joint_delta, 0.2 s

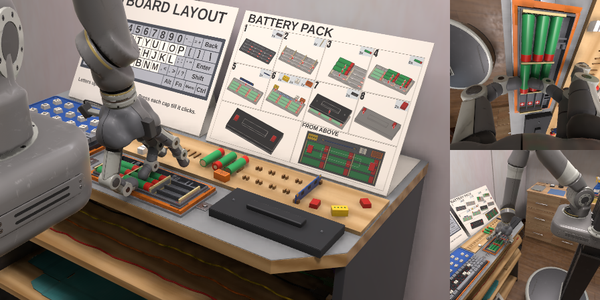R joints -29 42 -7 127 -12 1 37, 484 143 25, 19 -2 -98, 98 -2 19, 10, tips 0 -18 158, 30 103 173, 0 15 160, -30 98 175. Torso joints 830. Base. Camera -289 -550 589, 76 49 -43, 55 -83 2

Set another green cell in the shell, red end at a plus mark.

R499500499500500500500490t500503498i500504497m500496498r500500500 B500500500
